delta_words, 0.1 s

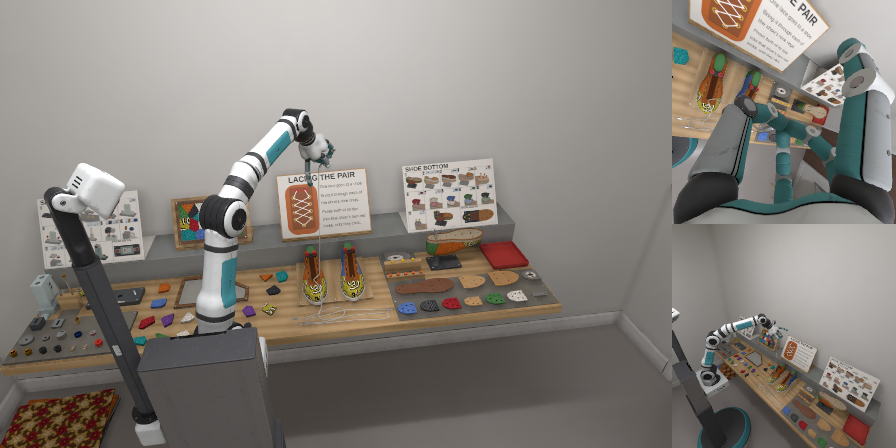R -76 631 1445, 28 80 53, 93 -8 -37, 1, tips 0 -8 133, 89 -29 145, 7 6 132, -6 6 133, -89 -29 145. Base. Camera 1203, -3 53 85, 100 5 0

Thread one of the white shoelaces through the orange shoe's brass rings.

R right 1 up 12 away 2 tipaway 1 tipright 1 close 1t500505496i500500500m496497497r504496496l500500500 B500500500
